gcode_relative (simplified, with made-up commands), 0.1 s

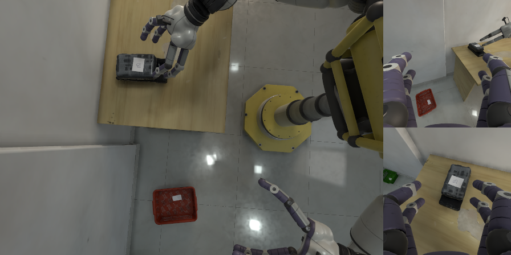R 830 -341 916, 68 14 -72, 10 -99 -10, 149, tips 29 -88 234, 29 87 234, -29 87 234, -29 -87 235. L 620 325 1079, 79 -53 -30, -56 -83 -2, 202, tips 29 117 235, 29 -117 234, -29 -117 234, -29 117 234. Camera 769 45 1769, -2 -7 -100, -98 21 1

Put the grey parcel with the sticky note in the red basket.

T1 G91 G1 X6.8 Y-1.4 Z-5.1 A-0.8 B2.5 C-2.3 S150.3
T2 G91 G1 X-0.1 Y0.1 Z0.0
